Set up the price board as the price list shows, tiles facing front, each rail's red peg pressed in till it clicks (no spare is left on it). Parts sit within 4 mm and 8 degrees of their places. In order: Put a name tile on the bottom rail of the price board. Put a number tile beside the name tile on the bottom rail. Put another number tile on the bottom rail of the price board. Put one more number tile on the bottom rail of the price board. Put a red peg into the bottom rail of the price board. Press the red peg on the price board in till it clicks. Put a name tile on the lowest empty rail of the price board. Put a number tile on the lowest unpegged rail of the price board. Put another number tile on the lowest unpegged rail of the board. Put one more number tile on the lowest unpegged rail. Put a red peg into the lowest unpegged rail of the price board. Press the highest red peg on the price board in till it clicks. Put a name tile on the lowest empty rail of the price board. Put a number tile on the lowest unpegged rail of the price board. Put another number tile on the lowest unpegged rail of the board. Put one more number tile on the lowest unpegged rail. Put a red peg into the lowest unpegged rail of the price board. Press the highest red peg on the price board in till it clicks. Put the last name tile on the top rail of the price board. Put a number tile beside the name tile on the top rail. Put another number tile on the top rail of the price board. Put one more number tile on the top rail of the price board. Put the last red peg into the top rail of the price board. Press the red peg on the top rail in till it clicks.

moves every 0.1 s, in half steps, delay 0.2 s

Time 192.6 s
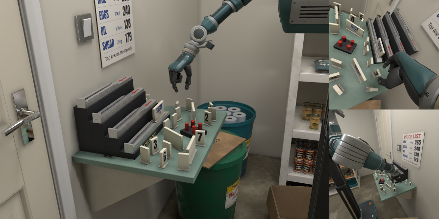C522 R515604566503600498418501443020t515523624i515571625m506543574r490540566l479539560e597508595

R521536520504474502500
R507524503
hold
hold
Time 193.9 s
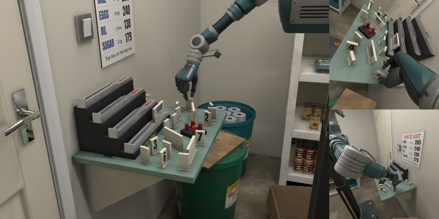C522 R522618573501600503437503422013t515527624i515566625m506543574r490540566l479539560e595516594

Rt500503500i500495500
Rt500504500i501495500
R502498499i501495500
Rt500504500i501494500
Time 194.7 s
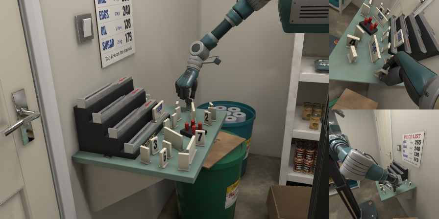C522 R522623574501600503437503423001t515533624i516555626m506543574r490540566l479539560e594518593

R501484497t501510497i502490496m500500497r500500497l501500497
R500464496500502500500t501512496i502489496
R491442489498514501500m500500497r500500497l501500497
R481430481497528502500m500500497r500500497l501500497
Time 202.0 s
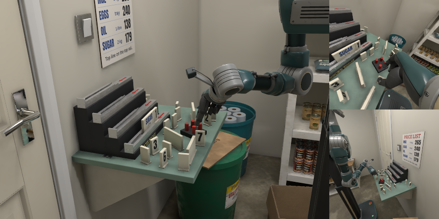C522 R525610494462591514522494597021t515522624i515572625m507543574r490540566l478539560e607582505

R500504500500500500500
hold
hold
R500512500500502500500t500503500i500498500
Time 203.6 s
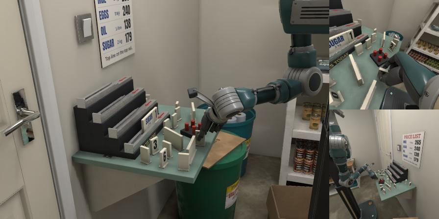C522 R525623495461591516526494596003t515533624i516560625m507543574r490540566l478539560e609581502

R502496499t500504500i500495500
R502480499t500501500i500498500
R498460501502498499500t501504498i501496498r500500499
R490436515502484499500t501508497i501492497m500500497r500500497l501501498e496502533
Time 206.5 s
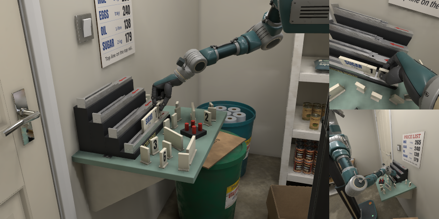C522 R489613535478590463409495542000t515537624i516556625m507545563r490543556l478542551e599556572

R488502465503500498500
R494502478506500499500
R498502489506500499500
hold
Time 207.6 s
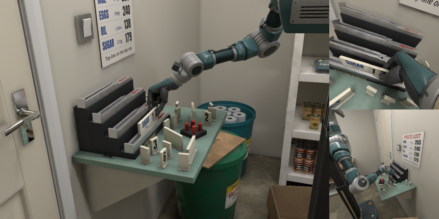C522 R487614529479592466410494542000t515537624i516557625m507545563r490543556l478542551e595561567

Rt500498500i500502500
Rt500494500i499506500m500500502r500499502l500499501
R501496497t500489500i499511500m500500504r500497503
R502490499t500489500i499511500m500499504r500498506l501498505
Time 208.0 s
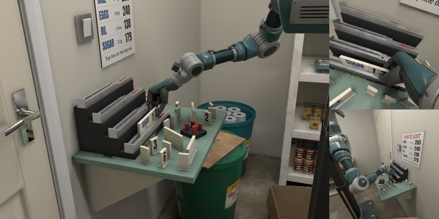C522 R487615528479592466409495542003t515534624i516559625m507545563r490543556l478542551e595561567

R501476502m499499507l501499504
R500460507502494499500m499500504r500500503l501499506
R493444527510470494500m500501504r500500502
R487434552521446488500m500500502r500500502l500499504
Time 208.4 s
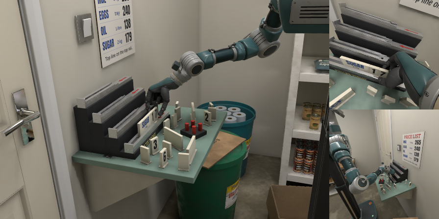C522 R487611529479592466409495542019t515523624i515570625m506544569r490540562l479540555e595559569

R481434577528430488500m500500502r500500502l500500502
R482438581531424490500m500500502r500500502
R484444582535422495500m500500502r500500502
R487450578534422498500
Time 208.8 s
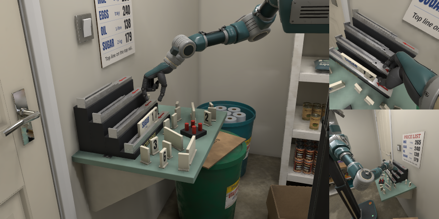C522 R485600541497597476400498504020t515522624i515571625m506544572r490540564l479539559e585539583

R487468578533422504500
R487486578533420508500m500500501
R489510579532422514500
R491526578531422516500
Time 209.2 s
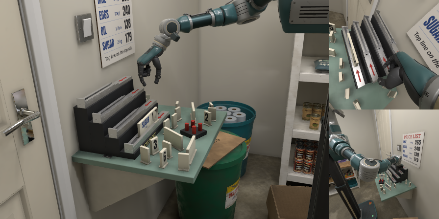C522 R482592558503600501412503452020t515522624i515571625m506544573r490540566l479539559e579530587

R492542580529422520500
R493550581525424525500
R493558581521426527500
R494558579518430529500
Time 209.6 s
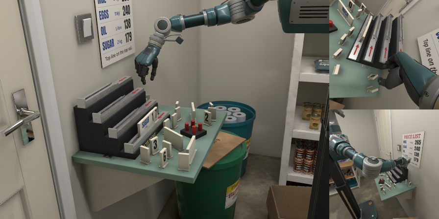C522 R479598576485597518449509414020t515522624i515571625m506544574r490540566l479539559e574533584

R496554554512448521500
R499548529507472512500
R501528509503488505500
R504510502
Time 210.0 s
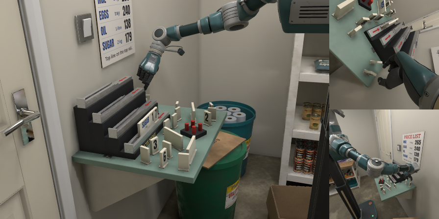C522 R476609590462591516486512402020t515522624i515571625m506544574r490540566l479539559e566538578

hold
hold
hold
R500512496503502501500t500501501i500497500
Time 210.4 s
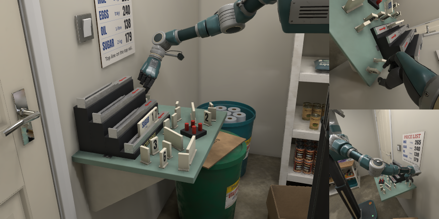C522 R476612591460590516489512401020t515522624i515571625m506544574r490540566l479539559e565538577

R497526495t500504501i500495500
R500538496i500495500
R501540497500502500500t500506500i500494500
R502534496t500506500i500494500
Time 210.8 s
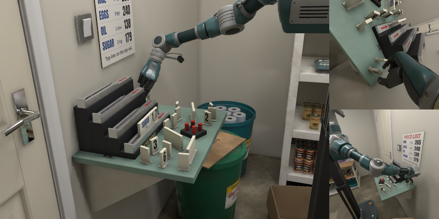C522 R476617591460590517488513402015t515525625i515567626m506544574r490540566l479539559e563540575

R502524496t500506500i500494500
Rt500505500i500494500
R502502496t500506500i501494500
Rt500506500i501494500
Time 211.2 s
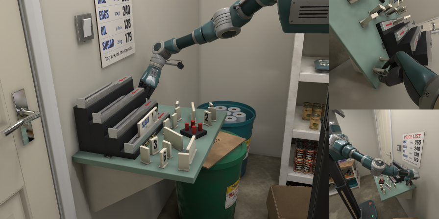C522 R475623591460590517487513402006t515532625i515561626m506544574r490540566l479539559e560542571

Rt500506500i501494500
Rt500502499i500497499
Rt501506498i501494498m500500499
Rt501510496i502490496m500500497r500500497l500500498
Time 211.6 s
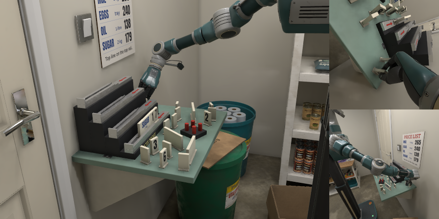C522 R475623591460590517487513402000t515535625i516556627m506544574r490540566l479539559e559542571

R502494496t501513495i502488495l501500497
R502478496t501512496m500500497
R504460495500502500500i502488495m500500497r500500497l501501498
R508444483500512500500i502488496m500500497l500500498e554482542
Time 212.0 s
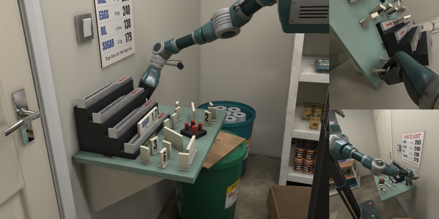C522 R475622591460590517487513402000t515537624i516556625m506544571r490540563l479539557e560542572

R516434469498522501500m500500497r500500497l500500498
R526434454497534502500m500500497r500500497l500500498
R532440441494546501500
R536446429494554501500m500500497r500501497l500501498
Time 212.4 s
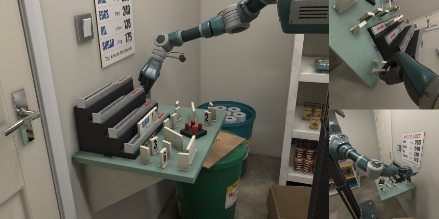C522 R478610586463590522473512404000t515537624i516556626m506544568r491540560l479540554e575537582

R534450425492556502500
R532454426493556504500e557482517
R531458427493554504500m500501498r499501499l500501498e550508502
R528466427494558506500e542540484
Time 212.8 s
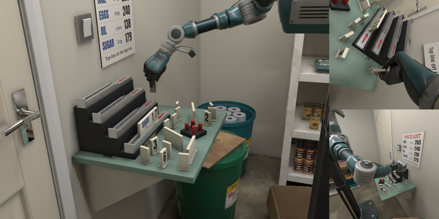C522 R486600573472591531439508421000t515537624i516555626m507544565r491541557l479541553e590531588

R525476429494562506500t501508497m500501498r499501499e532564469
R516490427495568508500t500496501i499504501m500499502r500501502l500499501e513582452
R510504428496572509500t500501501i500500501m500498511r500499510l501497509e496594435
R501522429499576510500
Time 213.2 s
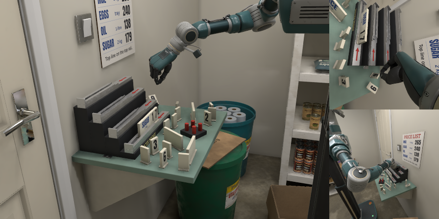C522 R491595559483591537412502453000t515540623i517551624m507545563r490542557l478541551e596543582

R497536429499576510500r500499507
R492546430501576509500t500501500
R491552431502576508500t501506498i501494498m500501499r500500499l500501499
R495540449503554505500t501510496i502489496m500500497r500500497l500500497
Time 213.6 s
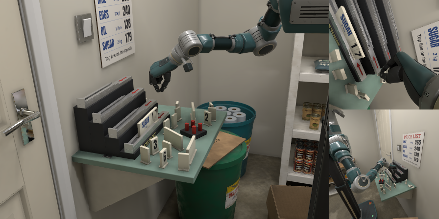C522 R491601545497592540400495504000t515540624i517552626m507543574r490540566l479539560e591564562

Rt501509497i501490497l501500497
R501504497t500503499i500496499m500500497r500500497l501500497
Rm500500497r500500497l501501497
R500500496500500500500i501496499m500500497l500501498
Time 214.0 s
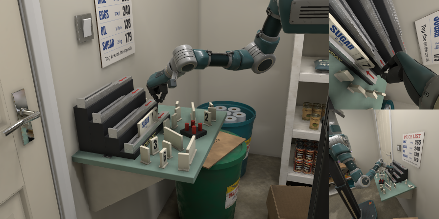C522 R491606539505591541404492528000t515541624i517551626m507543571r490540563l479539557e587571550

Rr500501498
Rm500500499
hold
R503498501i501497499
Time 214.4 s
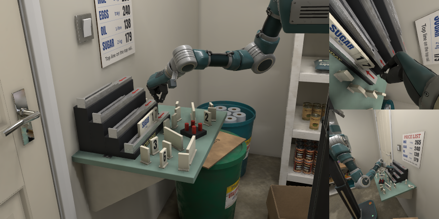C522 R491606539505591541404492528000t514540624i517551626m507543568r490541560l479540555e586571550

R508496521496490500500t501498499i500503500m500500501r500500501l500500501
R516492546488478500500t500487500i498515501m500500504r500499503l500500502
R524490581483466499500t500479500i497525501m500500506r500499505l500498503
R523492603480456498500t500480500i498524499r500499505
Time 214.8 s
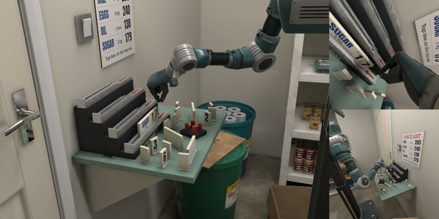C522 R492605543502593538403493522000t515537624i517553626m507543569r490541561l479540556e590569555

R513498614477452497500i499515499r500500502l500499502
R500508612476452496500t500495500r500500501
R484518608481458495500
R474526603482464494500l500501501
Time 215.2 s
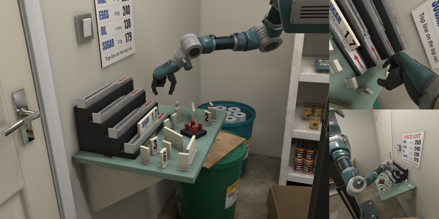C522 R495606565495597523401497490028t515517624i515576626m507543574r490540566l478538558e601551576

R467534600484468493500
R463538600487468494500t500501500i500499500
R453538577488472496500
R444536550492482498500
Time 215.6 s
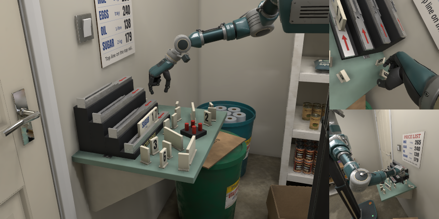C522 R488613586496599511406500467028t515517624i515577626m507543574r490540566l478539559e590543582

R449530524497490499500
R461522510
R479510501
hold
